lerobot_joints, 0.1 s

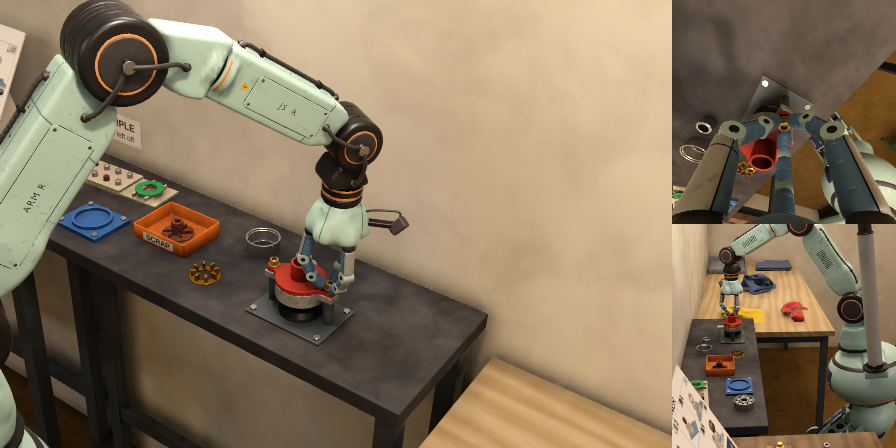R joints 15 21 93 6 59 149, 477 -115 88, -2 5 -100, -97 -23 1, 10, tips 0 -13 147, 11 6 147, -11 7 146. Torso joints 232. Base. Camera -273 -872 855, 60 60 -53, 73 -68 5
{"j1.pos": 14.8, "j2.pos": 21.3, "j3.pos": 92.8, "j4.pos": 6.0, "j5.pos": 58.6, "j6.pos": 148.8, "grip.pos": 7, "thumb_x.pos": 0.0, "thumb_y.pos": -12.6, "thumb_z.pos": 146.9, "index_x.pos": 11.3, "index_y.pos": 6.4, "index_z.pos": 147.0, "middle_x.pos": -11.3, "middle_y.pos": 6.8, "middle_z.pos": 146.4, "t1.pos": 232.1, "forward.pos": 0.0, "left.pos": 0.0, "turn_left.pos": 0.0}

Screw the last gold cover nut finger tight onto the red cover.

{"j1.pos": 14.8, "j2.pos": 21.3, "j3.pos": 92.8, "j4.pos": 6.0, "j5.pos": 58.6, "j6.pos": 148.8, "grip.pos": 12, "thumb_x.pos": 0.0, "thumb_y.pos": -17.6, "thumb_z.pos": 146.9, "index_x.pos": 15.3, "index_y.pos": 8.4, "index_z.pos": 147.0, "middle_x.pos": -15.3, "middle_y.pos": 8.8, "middle_z.pos": 146.4, "t1.pos": 232.1, "forward.pos": -0.2, "left.pos": 0.1, "turn_left.pos": 0.0}
